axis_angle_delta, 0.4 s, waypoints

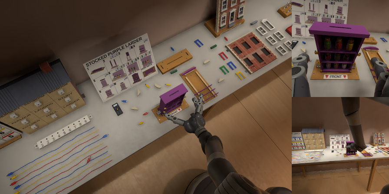R 708 -79 173, 89 -25 -39, -25 -97 6, 152, tips 0 -92 176, 30 125 157, 0 90 178, -30 125 157. Base. Camera 545 342 1300, 28 -26 -92, -68 -74 0

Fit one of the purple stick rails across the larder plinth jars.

position: -6.3 -13.0 -5.7; rotation: 0.14 0.95 -0.27 24.5; thumb: 0.0 0.0 0.0; index: 0.0 0.0 0.1; middle: 0.0 0.0 0.0; ring: 0.0 0.1 0.0
base: 0.0 0.0 0.0
